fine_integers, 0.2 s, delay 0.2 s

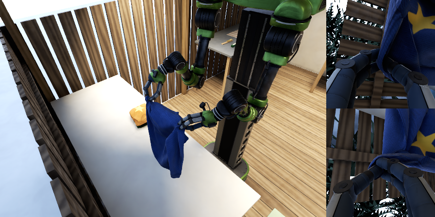R 605 -98 511, 72 34 -61, -47 88 -7, 0, tips 0 -5 145, 12 2 147, -12 6 147. L 607 153 509, 87 -46 -17, -23 -8 -97, 0, tips 0 6 146, 12 -6 148, -12 -5 147. Base. Camera 1004 590 1134, -43 -62 -66, -79 61 -5
60514,-9841,51127,-5837,21522,1895,0,0,-509,14495,1152,212,14730,-1151,612,14727,60681,15279,50877,-12097,16511,-15503,0,0,646,14589,1152,-573,14794,-1151,-467,14700,0,0,0

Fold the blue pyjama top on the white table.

59878,-10796,45273,-5854,21624,1895,0,0,1860,13050,1151,-1813,13589,-1151,-1480,13588,60057,14433,45030,-12178,16549,-15482,0,0,-1943,13065,1152,1674,13615,-1151,1601,13624,4,7,-1
